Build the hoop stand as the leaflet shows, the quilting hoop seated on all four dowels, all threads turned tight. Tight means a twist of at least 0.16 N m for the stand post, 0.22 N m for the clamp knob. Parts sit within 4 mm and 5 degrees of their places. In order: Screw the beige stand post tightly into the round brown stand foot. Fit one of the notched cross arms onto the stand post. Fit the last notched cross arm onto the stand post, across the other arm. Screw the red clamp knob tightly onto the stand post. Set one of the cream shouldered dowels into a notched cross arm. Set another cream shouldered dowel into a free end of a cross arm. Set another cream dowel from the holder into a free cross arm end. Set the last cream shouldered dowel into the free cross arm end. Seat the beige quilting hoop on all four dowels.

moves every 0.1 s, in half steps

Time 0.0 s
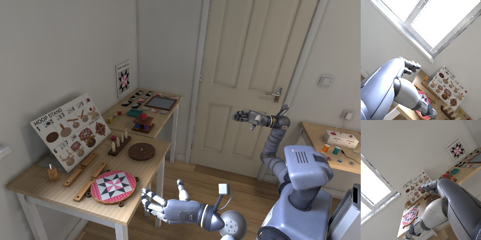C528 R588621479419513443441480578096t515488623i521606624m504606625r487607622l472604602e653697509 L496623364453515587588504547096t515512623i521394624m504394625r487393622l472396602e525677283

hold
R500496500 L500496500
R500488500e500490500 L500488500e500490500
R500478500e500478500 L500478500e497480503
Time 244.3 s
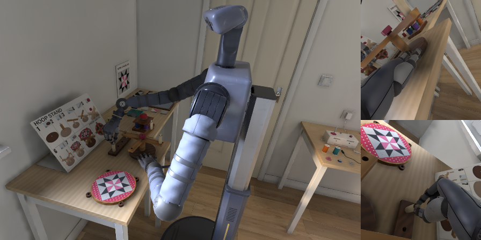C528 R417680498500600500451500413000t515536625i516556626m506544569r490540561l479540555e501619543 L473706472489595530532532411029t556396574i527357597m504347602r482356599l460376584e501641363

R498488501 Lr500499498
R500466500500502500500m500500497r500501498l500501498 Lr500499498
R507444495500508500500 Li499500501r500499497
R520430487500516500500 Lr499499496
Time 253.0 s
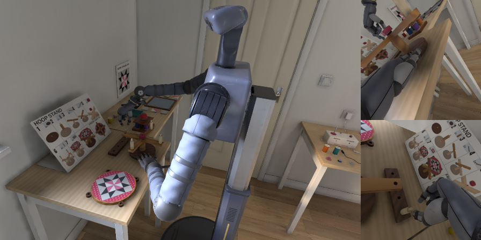C528 R427670534500600500414500449009t515529625i515564626m507543574r490540566l479540559e523614568 L473707472489595530532532411029t556396574i527356597m504347602r483356597l460376584e501641363

R500506500 Li500501499
R498526501 Li501498496r499499499
R498548501 Li500499499m500513512
R500550500 Li500499501m500512512r500500501
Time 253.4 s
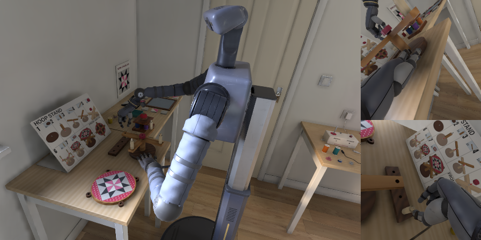C528 R427675534500600500414500449009t515529625i515564626m507543574r490540566l479540559e523616566 L473707472489595530532532411030t556396574i527356594m504346601r482355596l460376584e501641363

R500538500 Li500499501m500513513
R500520500 Li500501503m500514513
hold
Lm500514514
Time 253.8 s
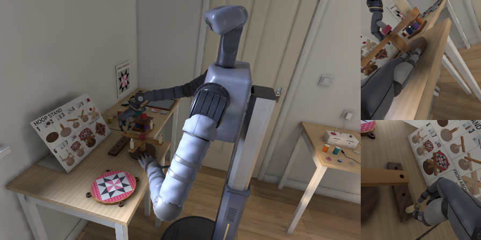C528 R427680534500600500414500449009t515529625i515564626m507543574r490540566l479540559e523618565 L473707472489595530532532411030t556396574i527355596m504346601r482354597l460376584e501641363

Rt500505500i501495500 Li500500499m500514514r500501501
Rt500506500i501494500 Li500501501
R498502501t500506500i501494500 Li500499499r500501502
Rt500505500i500494500 Li500501501
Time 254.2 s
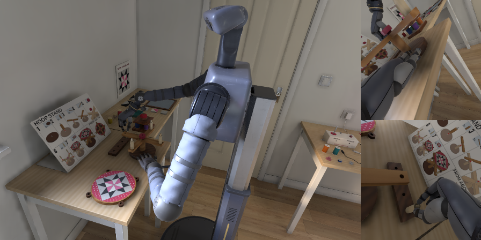C528 R427680534500600500414500449002t515534625i516559626m507543574r490540566l479540559e523618565 L473707472489595530532532411030t556396574i527356596m504346601r482355597l460376584e501641363

Rt500505500i500494500
Rt500502499i500497499 Lm500515514
Rt501506498i502493497m500501499r500500498l500500499 Lr500501501
Rt501508497i502492496m500500497r500500497l500500497
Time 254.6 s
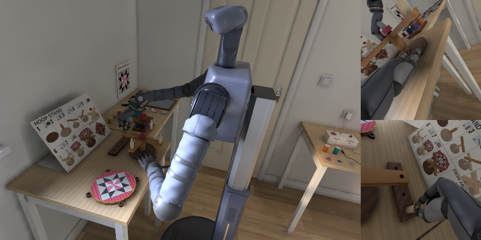C528 R427680534500600500414500449000t515535625i516554626m506543573r490540566l479540559e523618565 L473707472489595530532532411030t556396574i527356596m504347602r482355598l460376584e501641363

Rt501510497i501495497m500500497r500500497
Rt500508498i500495498m500500497r500500497l501501498 Lr500500499
Rm500500497r500500497l501501498
Rm500500497r500500497l500501498
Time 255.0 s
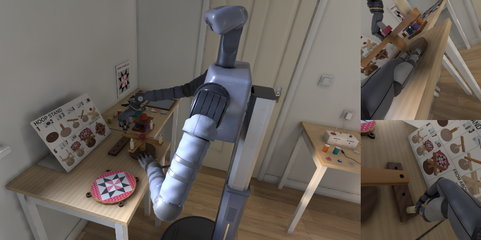C528 R427680534500600500414500449000t515541624i517552625m507543569r490540562l479540556e523618565 L473706472489595530532532411029t556396574i527356596m504347602r482356599l460376584e501641363

Ri501494498m500500497r500501497l500500498 Lm500514512r500500498
Rl500500498 Lr500500498
Rt501502499i500498499m500500501r500500501l501500500 Lr500499497
Rt500495500i499506500m500500505r500500504l500500503 Lm500515513r500498496
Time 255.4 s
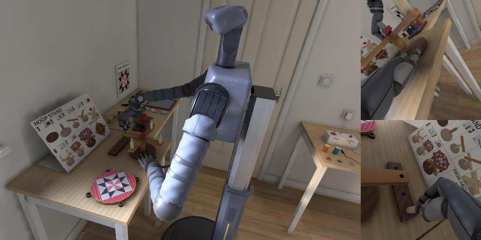C528 R427680534500600500414500449000t515540624i517552625m507543568r490540560l479541554e523618565 L473706472489595530532532411029t556396574i527356596m504347602r482356599l460376584e501641363

Rt501490501i499511500m500500506 Lr499498495
Rt500490501i498511500m500500505r500500502l500500503 Lr499497494
Rr500500502 Lm500515514r500497495
Ri500503500r500500502l500500502 Lr500500501
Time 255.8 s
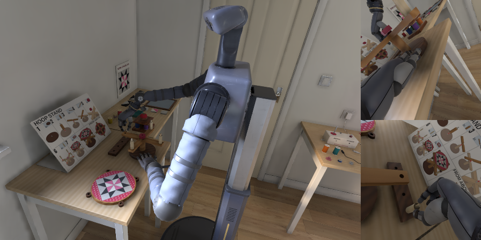C528 R427680534500600500414500449008t515530625i515563625m507543574r490540564l478541558e523618565 L473707472489595530532532411030t556396574i527356596m504347602r482352593l460376584e501641363

Ri500501500r500500502 Lr501502504
R498498501r500500502l500499501
R498482501
R498462501 Li500501501r500501501
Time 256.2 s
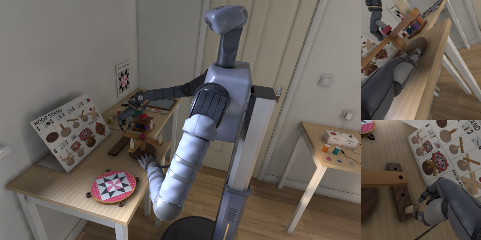C528 R427677534500600500414500449009t515530625i515563625m507543574r490540566l478540559e523617565 L473707472489595530532532411030t556396574i527356596m504347601r483354597l460376584e501641363

R498452501l501499501 Lm500516515
R500456500e500478515
R500474500
Li500501501m500515515
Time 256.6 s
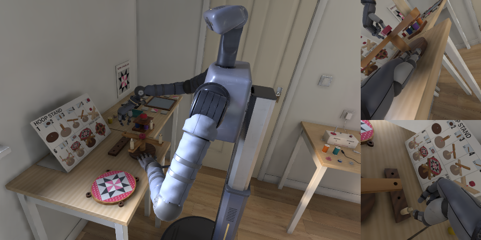C528 R427670534500600500414500449009t515530625i515563625m507543574r490540566l479539560e523613568 L473707472489595530532532411029t556396574i527357596m504347602r483355597l460376584e501641363

hold
hold
Li500501502m500514513
hold
hold
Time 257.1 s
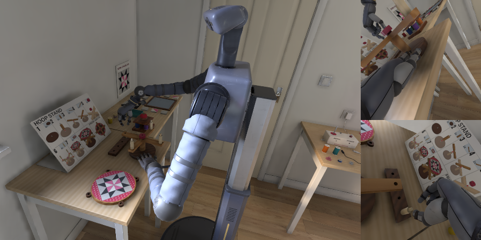C528 R427670534500600500414500449009t515530625i515563625m507543574r490540566l479539560e523613568 L473707472489595530532532411030t556396574i527356597m504347602r483355597l460376584e501641363

R498504501 Li500500501
Li500501501m501515514
Li500503503
Li500504504
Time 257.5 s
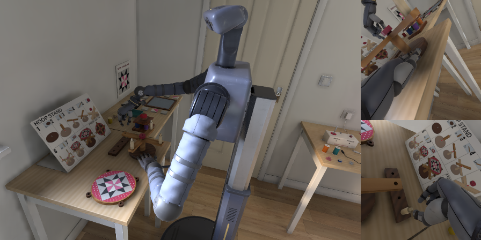C528 R427670534500600500414500449009t515530625i515563625m507543574r490540566l479539560e523614568 L473706472489595530532532411029t556396574i527358599m504347603r483355597l460376584e501641363

Li500500499
R499500503
Li500499498m500513512
R497500503 Li500499498
Li500499497
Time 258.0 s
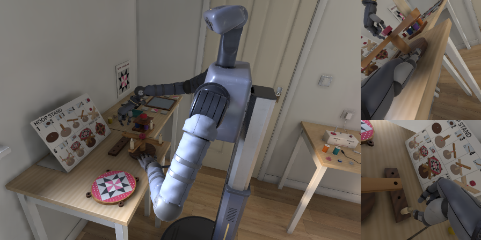C528 R427670534500600500414500449009t515530625i515563625m507543574r490540566l479539560e523614568 L473706472489595530532532411029t556396574i527358598m504347603r483355597l460376584e501641363

Li500499497
Li500499497m501513512
R500506500 Li500499497
R498526501 Li500499496m501513512
R498546501 Li500499495
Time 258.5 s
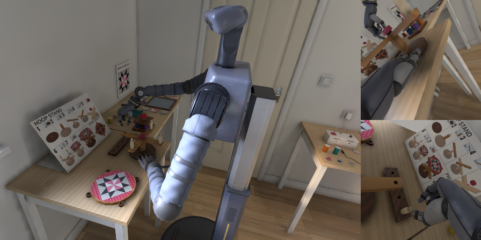C528 R427672535500600500414500449009t515530625i515563625m507543574r490540566l479539560e523614567 L473707472489595530532532411030t556396574i527356597m504347602r483355597l460376584e501641363

R498548501 Li500500497m500513512
R498538501 Li500501500
R500522500 Li500501503m500514513
hold
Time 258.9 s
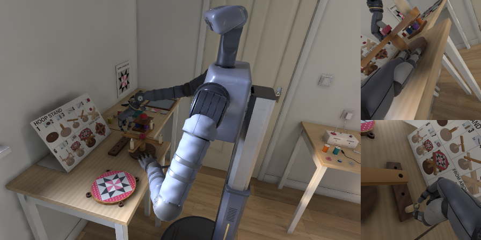C528 R427680535500600500414500449009t515530625i515563625m507543574r490540566l479539560e522617565 L473707472489595530532532411030t556396574i527357595m504346601r483355597l460376584e501641363

Li500501503
Rt500505500i500497500 Li500501501
Rt500506500i500496500 Li500501502
Rt500506500i500496500
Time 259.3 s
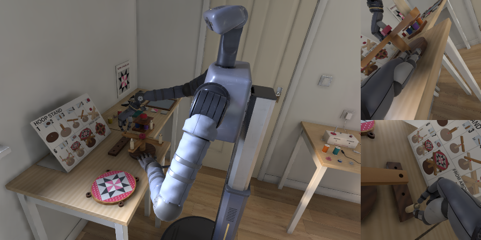C528 R427680534500600500414500449004t515533625i515561625m507543574r490540566l479539560e522617565 L473707472489595530532532411030t556396574i527357596m504346601r483355597l460376584e501641363

Rt500506500i500496500
Rt500505500i500496500 Li500500501
Lr499501501
Rt501504498i501496498r500500499l500500499 Li501500500
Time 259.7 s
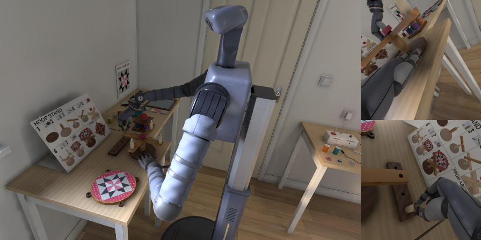C528 R427680534500600500414500449000t515537625i516558626m507543574r490540566l479539560e522617565 L473707472489595530532532411030t556396574i527356596m504346601r482355597l460376584e501641363

Rt501507497i501493497m500500497r500500497l500500497 Li500502502
R498502501 Lr500501501
Rt501508497i501493498m500500497r500500497l501500497 Li500501501m500514514
Rt501508498m500500497r500500497l501501497
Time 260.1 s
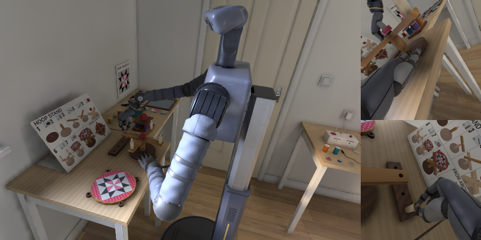C528 R427680535500600500414500449000t515538624i516558625m507544571r490540564l479539557e522617565 L473707472489595530532532411030t556396574i527356597m504347602r482355597l460376584e501641363

Rm500500497r500500497
hold
R498498501m500500497r500501497l500501498 Lm500514513
R498480501
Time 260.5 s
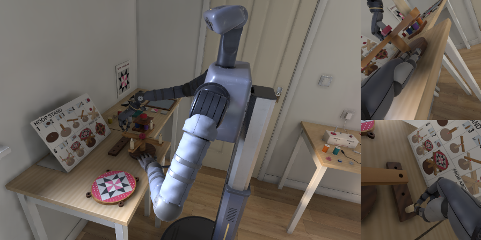C528 R427680534500600500414500449000t515538624i516558625m507544568r490540560l479540554e522617565 L473707472489595530532532411030t556396574i527356597m504346602r482355597l460376584e501641363

R499456498
R500436491m500501498r499501499l500501499
R504424485
R504416479
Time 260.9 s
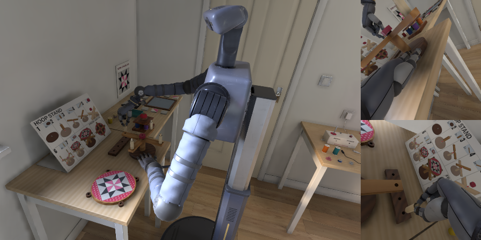C528 R427667533499600500414500449000t515538624i516558625m507545565r490542558l479542552e523613568 L473707472489595530532532411030t556396574i527356597m504347602r482355597l460376584e501641363

R505416472
R510436452 Lm501514513
R514462433
R514486431e485502491
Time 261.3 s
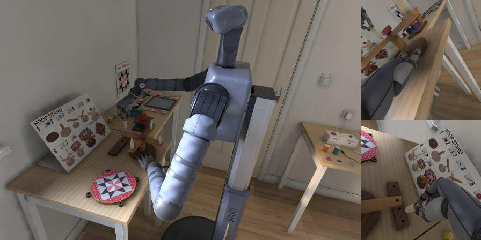C528 R429653523500600500414500449000t515538624i516558625m507545565r490542558l479542552e521610569 L473707472489595530532532411030t556396574i527356597m504347602r482355597l460376584e501641363

R510496443 Li501501501
R505500467
Li500502501m500514513
Lr500500501
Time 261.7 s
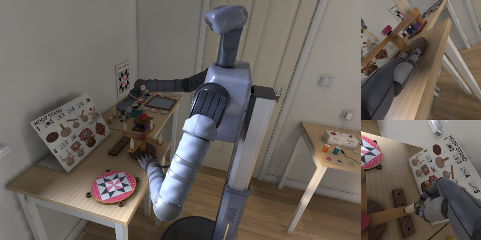C528 R431653515500600500414500449000t515538624i516558625m507545565r490542558l479542552e520611568 L473707472489595530532532411030t556396574i527356597m505347602r482355597l460376584e501641363

hold
R498502501 Li500501500
R498510501 Li500499500
R497518499 Li500499499
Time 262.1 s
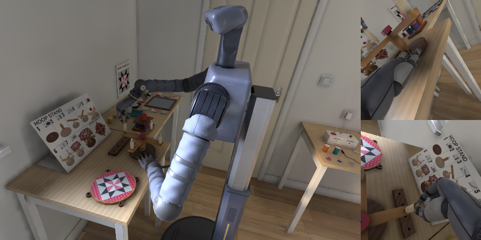C528 R431653515500600500414500449000t515538624i516558625m507545565r490542558l479542552e520611568 L473707472489595530532532411029t556396574i527357596m504347602r482355598l460376584e501641363

R497520499 Li500501502
R498516501 Li500501501r501500500
R498510501 Li500500501
Li499501501r500500499
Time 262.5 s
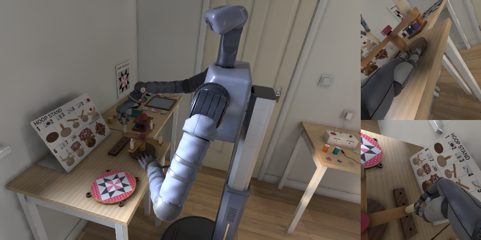C528 R431656515500600500414500449000t515538624i516558625m507545565r490542558l479542552e520612567 L473707472489595530532532411030t556396574i527356596m504347602r483355598l460376584e501641363

Li499501501
R499506503
Rt501509497i501491497r500501499 Lr500499498
R501508502t501511496i502489496m500500499 Li500501501r500499498
R502512504i502488496m500500498r500501498l500500499 Lr500499497
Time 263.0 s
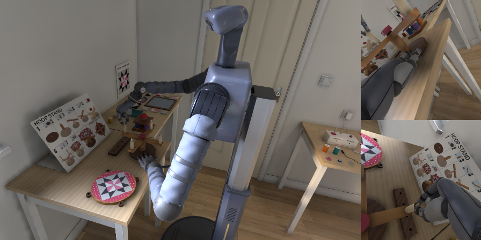C528 R431656515499600500414499449000t515538624i516558625m507545565r490542557l479542552e520612567 L473707472489595530532532411029t556396574i527357597m504347602r483356598l460376584e501641363

R504516505t501511496 Lr500499497
R504520505 Li500501502r500499496
R504522505 Lr499498495
R504526505 Li500501501r499498495
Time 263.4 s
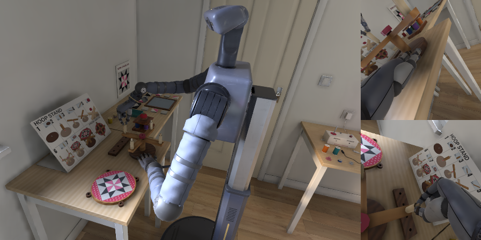C528 R431656515498600499414498449000t515538624i516557625m507545563r490543556l478542551e521613567 L473707472489595530532532411030t556396574i527356597m504347602r482355596l460376584e501641363

R504530505 Lr500500501
R502532506 Lr501502504
R502532506
R502532506
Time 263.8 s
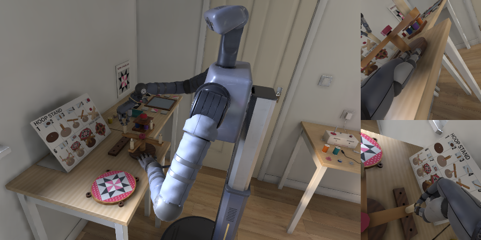C528 R431658515498600499414498449000t515538624i516557625m507545563r490543556l478542551e521613567 L473707472489595530532532411030t556396574i527357597m504347602r483355597l460376584e501641363

R504530505 Li500501502
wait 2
Li501500500m501514513
hold
R505532507 Lr499500500
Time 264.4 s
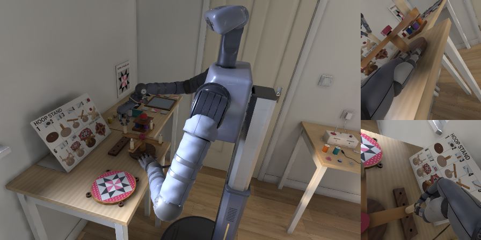C528 R431658515498600499414498449000t515538624i516557625m507545563r490543556l478542551e521613567 L473707472489595530532532411030t556396574i527356596m504347602r483355597l460376584e501641363

R506536508
R508538508 Li500500499
R508540508 Lr500500501
Li500501501
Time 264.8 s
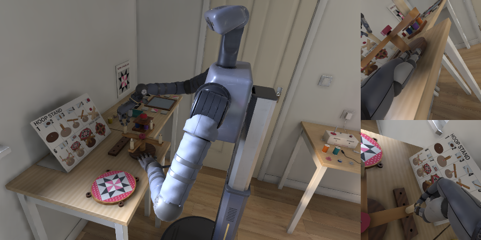C528 R431658515497600499414497449000t515538624i516557625m507545563r490543556l478542551e522614567 L473707472489595530532531411030t556396574i527356596m504346601r482354597l460376584e501641363

R506538508
Lm502514514r500500499
Lr500499498
Lr500499499
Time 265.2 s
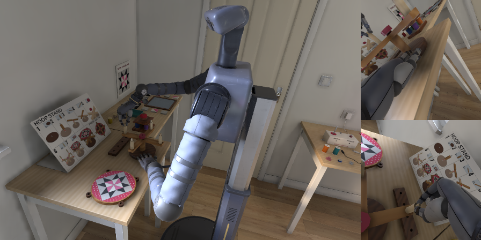C528 R431659515497600499414497449000t515538624i516557625m507545563r490543556l478542551e522614567 L473707472489595530532532411030t556396574i527356596m504346602r482355598l460376584e501641363

R508538508 Li499501501r500499499
R508542509
Lr500498497
R506538508 Lm502514513r500499498
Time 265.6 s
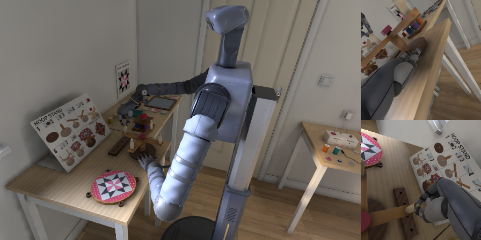C528 R431659515497600499414497449000t515538624i516557625m507545563r490543556l478542551e522614567 L473707472489595530532532411030t556396574i527356596m504346602r482354597l460376584e501641363

R505530507
R504522505 Lr500499499
R501512502 Lr500499499
R498506501t501509497i501492497 Lm501514513
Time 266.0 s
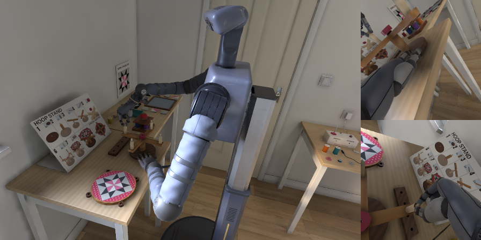C528 R431659515499600500414499449000t515538624i516557625m507545563r490543556l478542551e522614567 L473707472489595530532532411030t556396574i527356596m505346602r482354597l460376584e501641363

R498504501t500503499i500497499 Lr500498498
Rt500499500i500501500
Rt500498500i500502500
Rt500497500i499503500 Li500501502
Rt500496500i499504500
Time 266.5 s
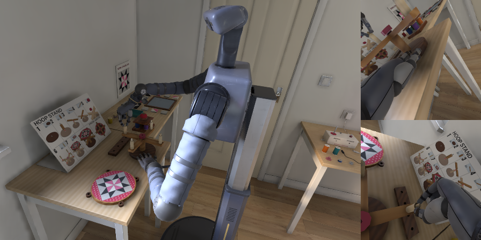C528 R431659515500600500414500449002t514535624i516560625m507545563r490543556l478542551e521613567 L473707472489595530532532411030t556396574i527356597m505346602r482354596l460376584e501641363

Rt500494500i499506500m500498503r500500503l501498502
Rt501495500i500506500m500499507r500499504l501497503 Lm500515513
Rt501497500i500504500m500499507r500498507l500498505 Li500501501
R498500501i500499500m500500503 Lm500514513
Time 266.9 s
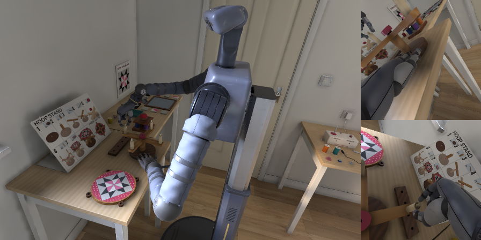C528 R431659515500600500414500449010t515530624i515566625m507543570r490541562l478539555e521613567 L473707472489595530532532411029t556396574i527356597m505347602r482354596l460376584e501641363

Rm499500502r500501503l500500503 Li500501500m500515514
Rm499500502r500500502 Li500500499
Rm500499503r500500502l501500502 Li500501500
R498500501m500500502 Li500501501
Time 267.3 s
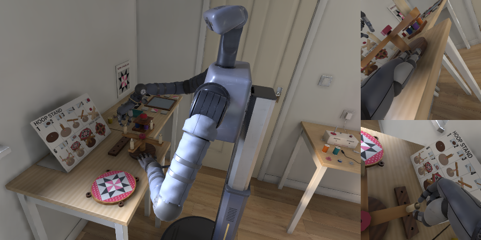C528 R431659515500600500414500449009t515530624i515564625m506542572r490541565l479539558e521613567 L473707472489595530532532411030t556396574i527357596m505347602r482354596l460376584e501641363

R498498501m500500502r500499501l501500502 Li500502502
R498496501r500499501l500500501
R498496501m500501502 Li500502502
Li500502503
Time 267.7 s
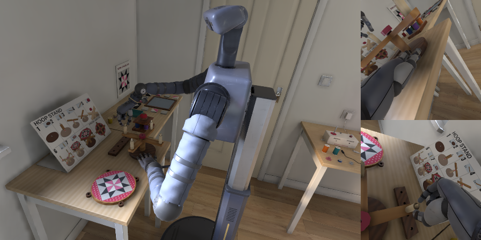C528 R431658515500600500414500449009t515530624i515564625m506543574r490540566l479539559e521613567 L473707472489595530532532411029t556396574i527357597m505347602r482354596l460376584e501641363

R500500500
R500500500
Li501501501m500515515
L502514490
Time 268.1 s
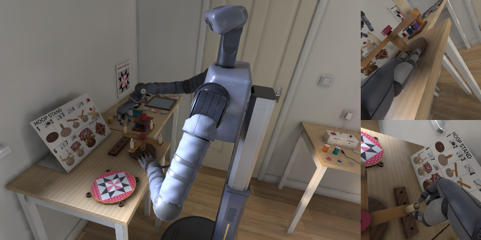C528 R431658515500600500414500449009t515530624i515564625m506544574r490540566l478539559e521613567 L473706472489595530532532411029t556396574i527357597m504347602r482354596l460376584e501641363

L509496474m500515514e488484481
L516476456
L518452446i500499500m500515513
L519436448i499499499m500507506
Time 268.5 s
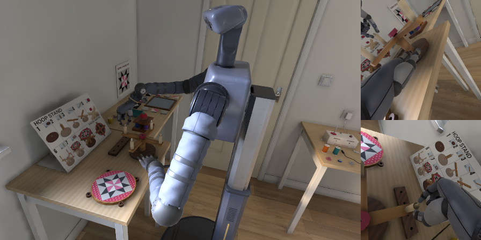C528 R431658515500600500414500449009t515530624i515564625m506544574r490540566l478539559e521613567 L476699464490596527533529410022t556396574i527357597m504361616r482354596l460376584e501637355

L512428467m500498498
L505434487m500490491
L500458500m500490491
Lm500490491
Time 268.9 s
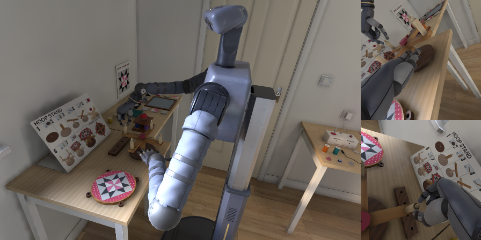C528 R431658515500600500414500449009t515530624i515564625m506544574r490540566l478539559e521613567 L477688461491596526533528410027t556396574i527357597m504351607r482354596l460376584e499631348

Lm500494494
hold
hold
hold
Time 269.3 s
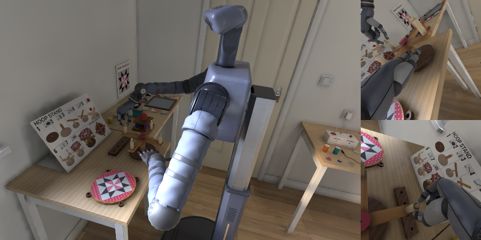C528 R431658515500600500414500449009t515530624i515564625m506544574r490540566l478539559e521613567 L477688461491596526533528410028t556396574i527357597m504349605r482354596l460376584e499631348

Lt503502502i500501502m500500499
Lt518519512i496509510m499520514r500508508l500501501
Lt521547530i492523520m499570517r502549525l502520515
Lt499575543i490532522m501599483r506591506l511562515
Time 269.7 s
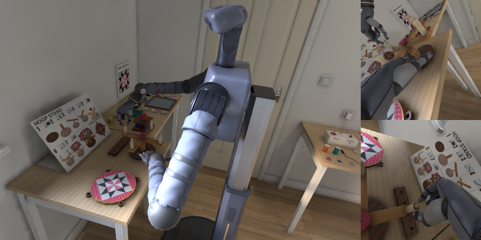C528 R431658515500600500414500449009t515530624i515564625m506544574r490540566l478539559e521613567 L477688461491596526533527410025t577426594i520372612m503400626r484386620l462390597e499631348

Lt456589539i493528516m503578453r507590465l517579485
Lt441571520m502533454r505552448l514558458
Lt456542503m501506479l511520465
Lm500501494r501502489l505502486
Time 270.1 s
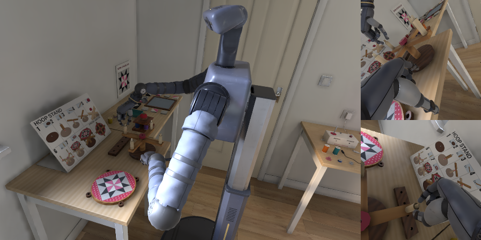C528 R431658515500600500414500449009t515530624i515564625m506544574r490540566l478539559e521613567 L477688461491596526533528410069t520509624i515394624m506456576r490460571l478461564e499631348

Lt493506498r500500494l502500495
R498492496t500491500i500510500 L496498491504494498500t497489501i500508502l500500496
R497480488497500499500t500490500 L488498477508480494500t498489501i500511501
R494488466491500495500 L485498465511470491500t499486501i500514501
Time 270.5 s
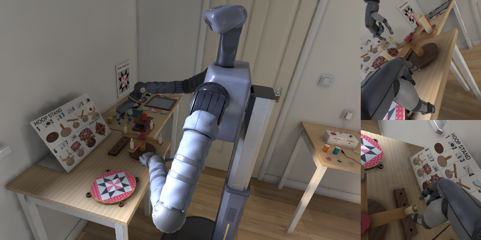C528 R431656513500600498414499449022t515522624i515572625m506544575r490540566l478539559e520613567 L475688458491595529542530414056t516501625i515405625m506457575r490460566l478461560e502631347

R490516437485500491500 L482496460512468488500t499489500i499512500
R486540417482500488500 L480496459512468488500t500489500i500512500
R481548410479500487500 L478498459513468490500t500488500i500512500
R481548410479500487500 L481500460513466490500t500489500i500511500
